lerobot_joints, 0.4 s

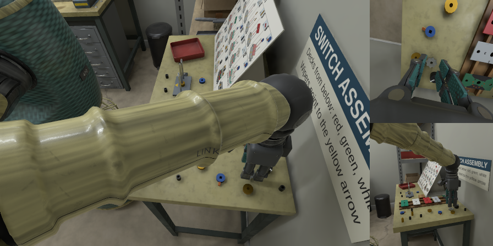R joints 134 45 38 100 -63 -69 45, 754 -334 50, 0 -1 -100, 14 99 -1, 32. Torso joints 427. Camera 643 -550 521, -11 59 -80, 99 7 -8
{"j1.pos": 133.6, "j2.pos": 45.2, "j3.pos": 37.8, "j4.pos": 100.4, "j5.pos": -63.2, "j6.pos": -69.2, "j7.pos": 44.8, "grip.pos": 29, "t1.pos": 426.5}

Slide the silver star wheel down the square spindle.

{"j1.pos": 132.5, "j2.pos": 44.9, "j3.pos": 37.0, "j4.pos": 100.8, "j5.pos": -63.8, "j6.pos": -67.4, "j7.pos": 45.2, "grip.pos": 29, "t1.pos": 426.6}
